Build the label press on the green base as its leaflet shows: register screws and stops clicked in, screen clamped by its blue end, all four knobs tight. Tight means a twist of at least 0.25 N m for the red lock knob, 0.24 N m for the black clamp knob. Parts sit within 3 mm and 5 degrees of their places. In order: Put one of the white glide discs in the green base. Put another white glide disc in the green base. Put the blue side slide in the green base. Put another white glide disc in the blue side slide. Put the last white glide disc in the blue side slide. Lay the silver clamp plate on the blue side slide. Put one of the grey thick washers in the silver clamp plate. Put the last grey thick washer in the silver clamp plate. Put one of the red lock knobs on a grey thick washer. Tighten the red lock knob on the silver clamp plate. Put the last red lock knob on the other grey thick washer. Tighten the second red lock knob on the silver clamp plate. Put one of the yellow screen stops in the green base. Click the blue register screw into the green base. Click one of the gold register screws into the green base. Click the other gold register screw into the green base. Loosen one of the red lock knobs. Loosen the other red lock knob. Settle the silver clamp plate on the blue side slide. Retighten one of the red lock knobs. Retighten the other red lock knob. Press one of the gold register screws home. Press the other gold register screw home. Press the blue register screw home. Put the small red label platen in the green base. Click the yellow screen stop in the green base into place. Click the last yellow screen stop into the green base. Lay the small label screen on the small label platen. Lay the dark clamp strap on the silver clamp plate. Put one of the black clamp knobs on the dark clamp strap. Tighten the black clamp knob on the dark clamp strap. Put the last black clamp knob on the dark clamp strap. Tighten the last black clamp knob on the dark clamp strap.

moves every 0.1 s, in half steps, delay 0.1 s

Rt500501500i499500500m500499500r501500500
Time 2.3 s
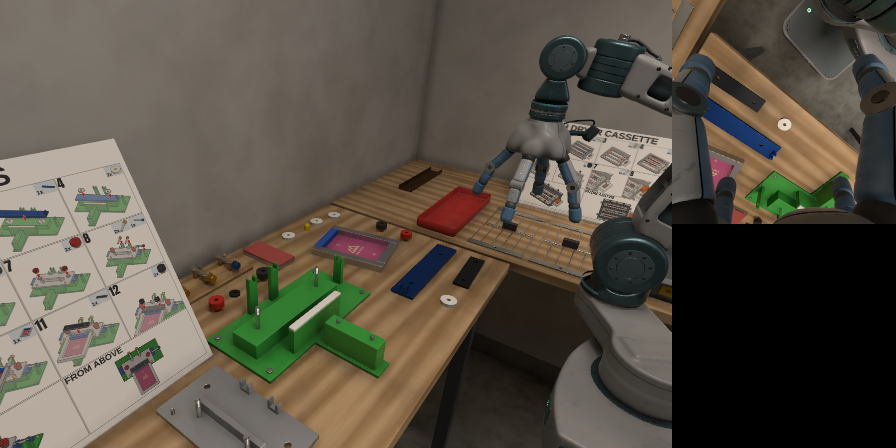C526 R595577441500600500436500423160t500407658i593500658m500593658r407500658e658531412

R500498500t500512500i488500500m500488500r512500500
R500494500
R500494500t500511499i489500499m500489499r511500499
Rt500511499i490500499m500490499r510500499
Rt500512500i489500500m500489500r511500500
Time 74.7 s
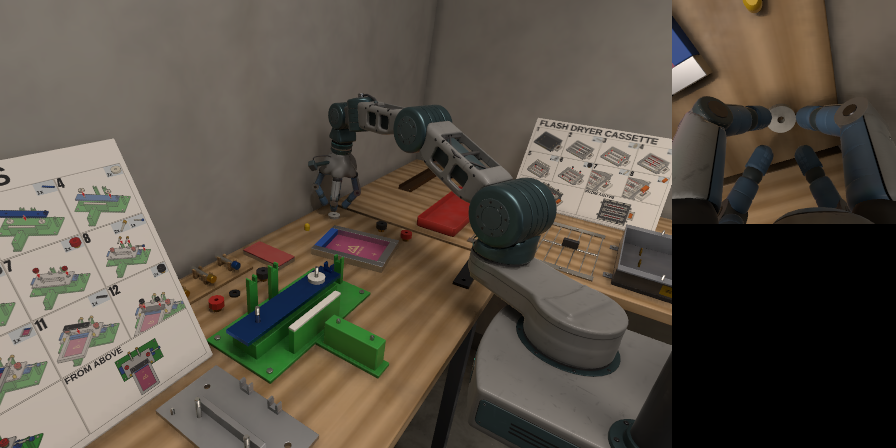C526 R504626541494599508510492599040t500470657i529500658m500529658r471500657e548552476

R500528500
R500520500
R500514500
R500510500
R500508500
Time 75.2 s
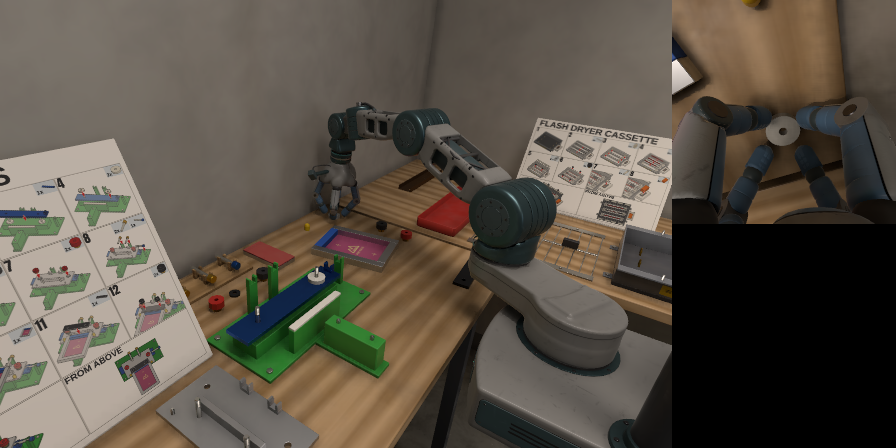C526 R504632541494599508511492599040t500470657i529500658m500529658r471500657e547554477

hold
hold
Rt500505500i495500500m500495500r505500500
hold
Rt500505500i495500500m500495500r505500500
Rt500505500i495500500m500495500r505500500
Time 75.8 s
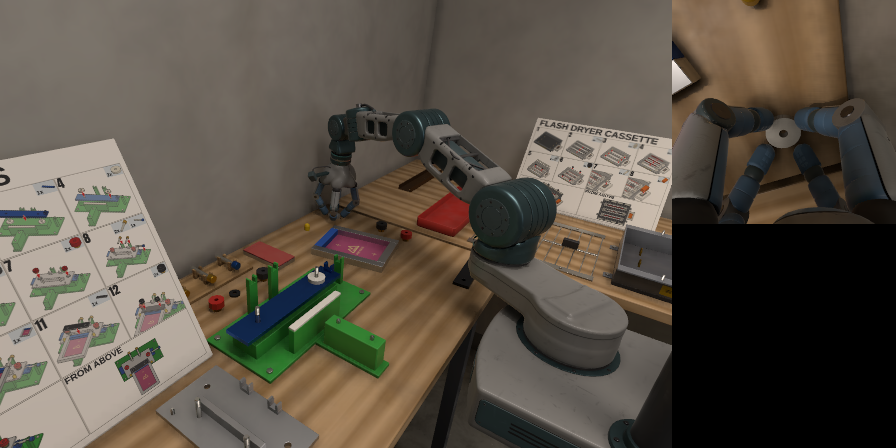C526 R504632541494599508511492599033t500474657i526500658m500526658r474500657e547555477

Rt500505500i495500500m500495500r505500500
Rt500501500i499500500m500498500r502500500
Rt500503498i494500497m500495497r506500497
Rt500504497i492500496m500493496r507500496
Rt500505498i492500497m500493497r508500497
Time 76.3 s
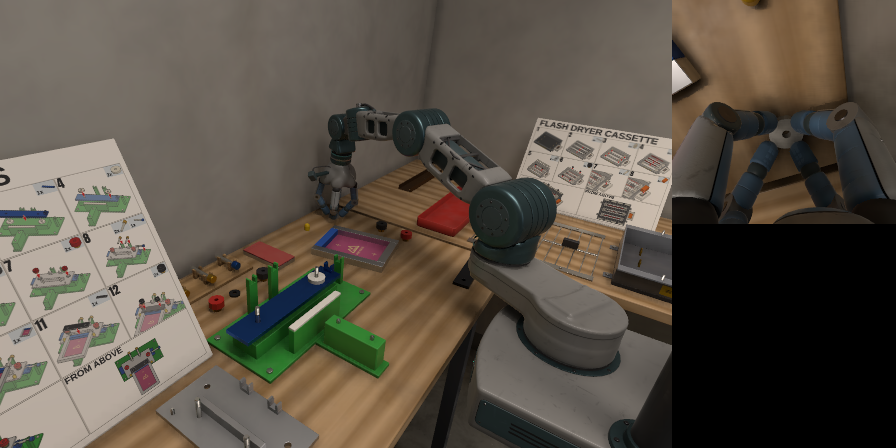C526 R504632541494599509511492599024t500478657i522500657m500521657r478500657e547555477

Rm500494498r506500498
Rt500503499i493500497m500493497r505500498
Rt500503499i492500496m500492496r506500497
Rt500503499i491500496m500490496r507500497
Rt500503499i490500495m500489495r508500496
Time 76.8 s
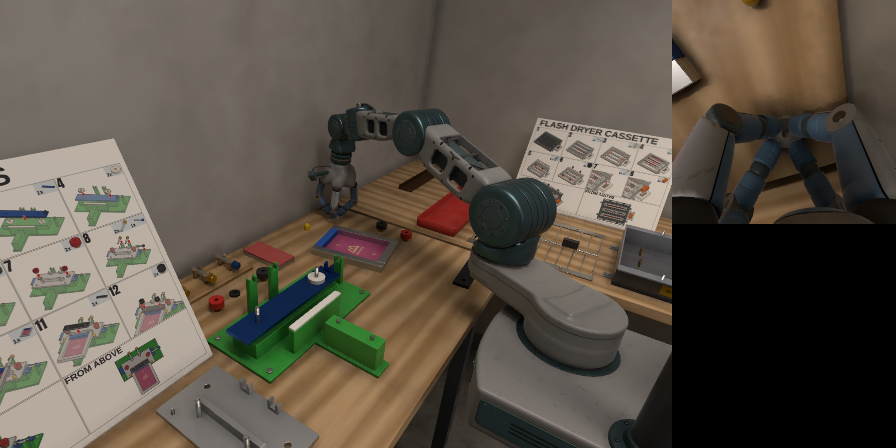C526 R504632541494599508511492599017t500483655i519500656m500520656r483500655e547555477

R500502500i489500495m500488495r509500496
R500500500t500504498i488500494m500487494r510500495
hold
R500498500
hold
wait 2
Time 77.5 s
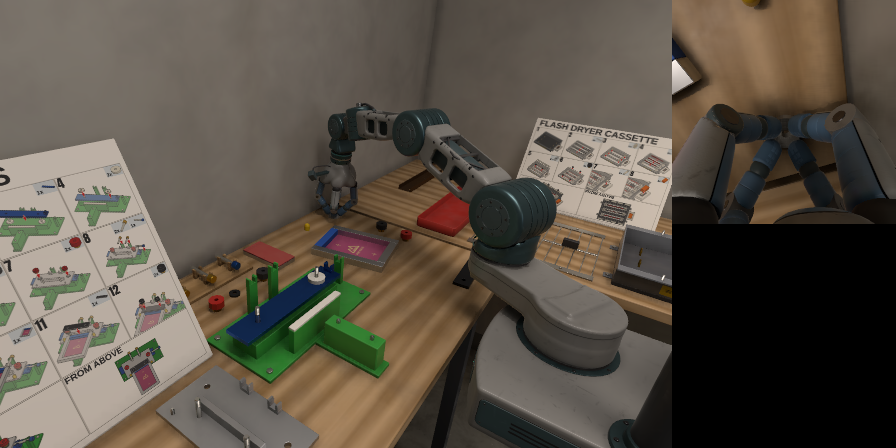C526 R504632541494599508511492599017t500483655i519500656m500519657r483500655e547554477

R497484486
R493470470
R486464441e508434465
R478466417
R474468397
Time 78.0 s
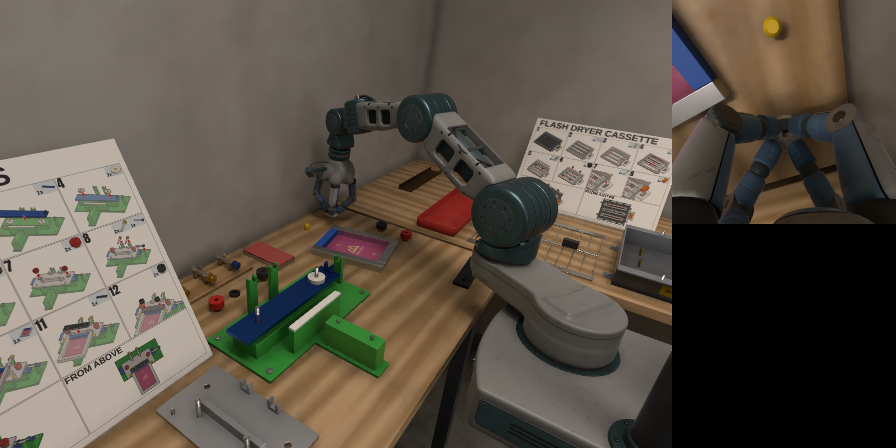C526 R502626532494599509511492599017t500483655i519500656m500519657r483500655e548546472

R469470385
R470474381498502499500
R472476382
R471476383
R469476382
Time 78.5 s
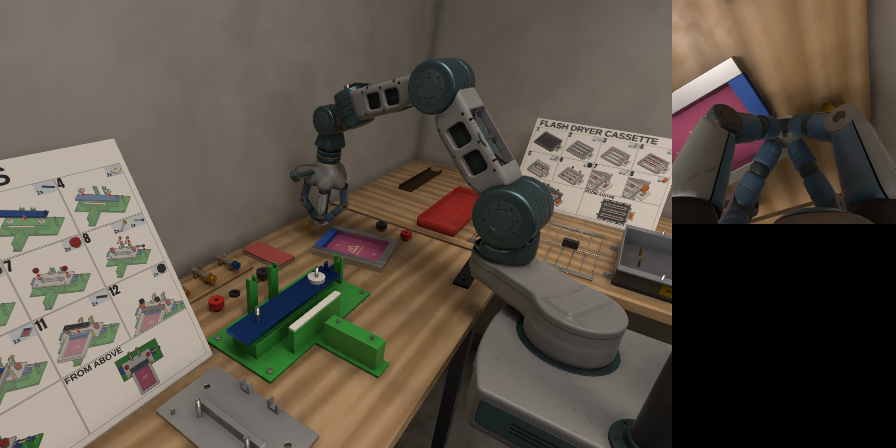C526 R495619502494599509512492599017t500483655i519500656m500519657r483500655e549527454

R471478383497500498500
R471478383
R469478385e501480446
R471476383498502499500
R471478383497502498500
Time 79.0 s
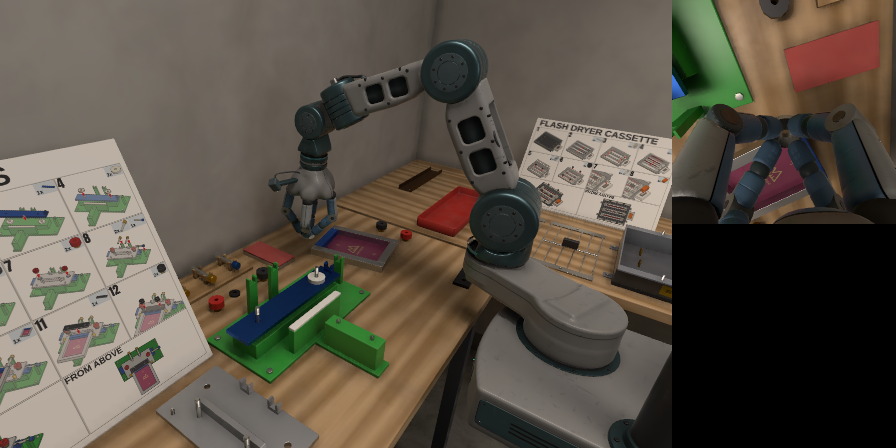C526 R487613471495600508512492599017t500483655i519500656m500519657r483500655e549519437

R471478383
R469478385
R471476383498502499500
R471478383
R469480382498500499500
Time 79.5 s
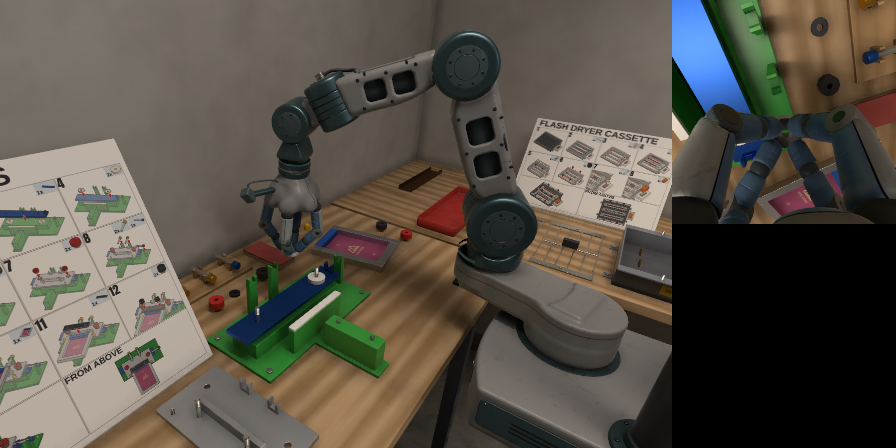C526 R480607439495600507513494599017t500483655i519500656m500519657r483500655e548515423

R469480385
R469480385498500499500
R472486389
R476494401
R483508427
